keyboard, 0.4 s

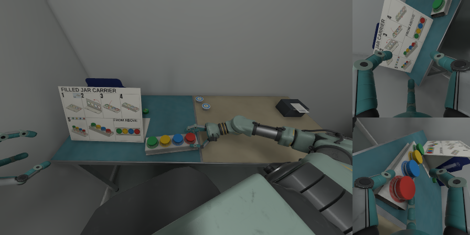R 75 516 361, -92 39 1, -17 -43 89, 80, tips 0 -47 147, 44 25 147, -40 24 147. L -422 317 164, 23 57 79, 75 41 -52, 90, tips 0 53 147, 46 -27 146, -46 -27 147. Base. Head -24 46. Camera 584, 0 72 69, 100 0 0

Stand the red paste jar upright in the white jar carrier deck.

R> d15 r28 x1
